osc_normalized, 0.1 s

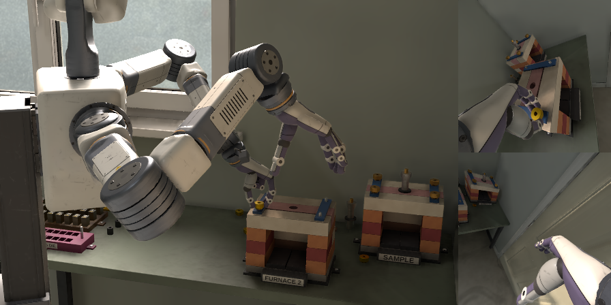R 420 -381 491, 0 0 -100, 100 0 0, 96, tips 15 -12 123, 21 106 124, 4 106 125, -13 107 122, -28 104 102. L 508 153 207, -1 1 -100, -99 -13 0, 20, tips 15 -29 124, 24 -64 125, 6 -64 125, -9 -40 58, -21 -40 53. Base. Camera -41 -1502 896, 26 92 -30, 96 -27 0

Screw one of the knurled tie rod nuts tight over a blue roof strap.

[0.000, 0.000, 0.000, 0.000, 0.000, 0.000, -1.00, 0.000, 0.000, 0.000, 0.000, 0.000, 0.000, 0.000, 0.000, 0.000, 0.000, 0.000, 0.000, 0.000, 0.000, 0.000, 0.000, 0.000, 0.000, -0.007, 0.000, -0.324, 0.88, 0.000, 0.000, 0.000, 0.000, 0.000, 0.000, 0.000, 0.000, 0.000, -0.006, -0.006, -0.008, -0.002, -0.007, -0.011, 0.000, 0.000, 0.000]
